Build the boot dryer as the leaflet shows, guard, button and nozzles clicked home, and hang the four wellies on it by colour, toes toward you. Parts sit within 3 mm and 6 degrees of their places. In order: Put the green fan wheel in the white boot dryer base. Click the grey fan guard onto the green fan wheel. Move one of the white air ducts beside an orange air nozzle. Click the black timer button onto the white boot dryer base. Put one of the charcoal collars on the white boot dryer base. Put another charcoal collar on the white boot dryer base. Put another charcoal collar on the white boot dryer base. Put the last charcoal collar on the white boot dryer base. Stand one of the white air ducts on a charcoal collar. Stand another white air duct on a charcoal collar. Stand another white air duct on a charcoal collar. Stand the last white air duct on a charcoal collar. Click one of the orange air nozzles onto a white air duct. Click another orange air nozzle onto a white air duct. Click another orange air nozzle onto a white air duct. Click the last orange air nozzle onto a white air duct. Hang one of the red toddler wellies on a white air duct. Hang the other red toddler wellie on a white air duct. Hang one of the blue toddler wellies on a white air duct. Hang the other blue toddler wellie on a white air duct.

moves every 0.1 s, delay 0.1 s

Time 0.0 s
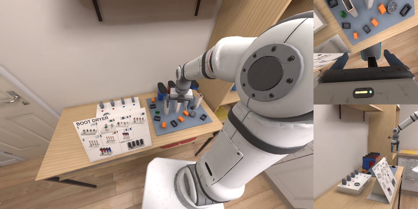C548 R530624355500600500600500490110e539515276 E506549

hold
B499500503
B498500510
B496500521
B494500535
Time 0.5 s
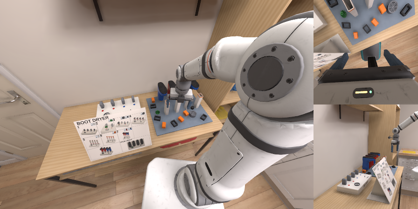C548 R530624355500600500600500490110e539515276 E506549

R499500499 B492500549
B491500562
R499500500 B490500574
B488500585
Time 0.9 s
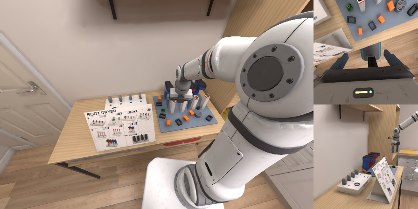C548 R530624355500600500600500490110e539515277 E506549

R499500500 B487500594
B485501603
B485501610
R500500500500499500500 B484501619
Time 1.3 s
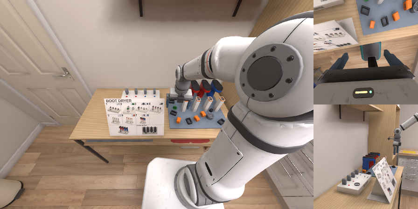C548 R530624355500600500600500490110e539515277 E506549

B485501624
R499500500 B485501626
B484500626
B484501620
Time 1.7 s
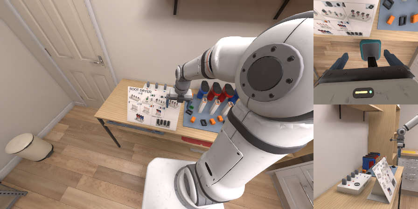C548 R530624355500600500600500491110e540515277 E506549

B486504613
B486503609
B485501603
R503498497 B488504592
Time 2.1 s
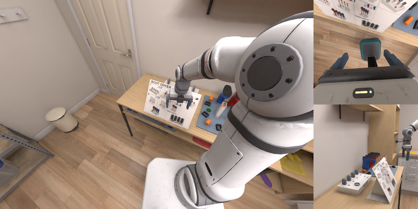C548 R530624355500600500600500491110e539515277 E506549

B490506582
B491503569
R504499498 B493503558
B496505543
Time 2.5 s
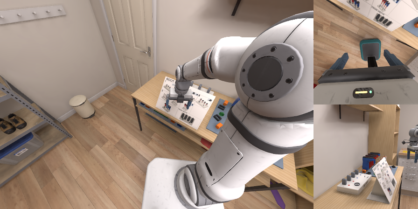C548 R529624355500600500600500491110e538515277 E506549

R498502504500501500500 B498504528
R502500500 B504504518
R503499498 B514504511
R500501502 B525504504
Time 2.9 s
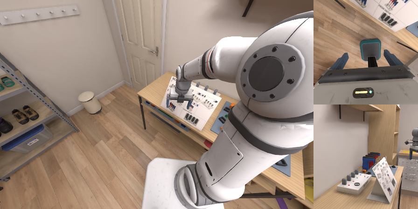C548 R530623355500600501600500490110e538515276 E506549

B534502494
B541501489
B545500488
B545500488
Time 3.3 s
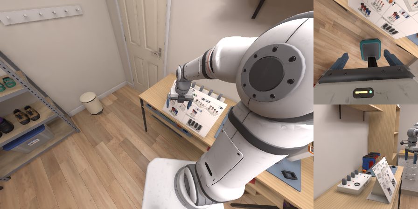C548 R530624355500600501600500491110e538515274 E506549

B542500488
B536499488
B528499488
B517499488
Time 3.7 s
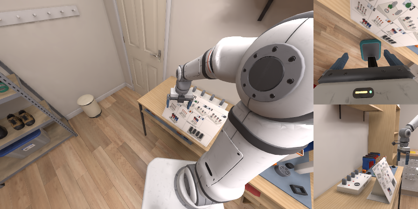C548 R530624355500600500600500490110e538515274 E506549

B508499486
B505499480
B508498470
B514497455
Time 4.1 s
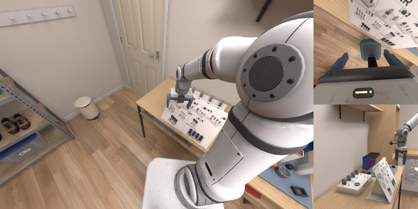C548 R530623355500600501600500490110e539515276 E506549

R502501502 B519497440
B523497424
B526496411
R501500501 B528495400
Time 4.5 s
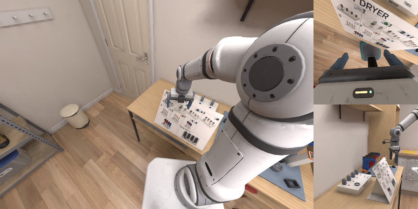C548 R531624355500600501600500490110e538515275 E506549

B529495395
B530493393
R501500500500501500500 B530491398
B526492407
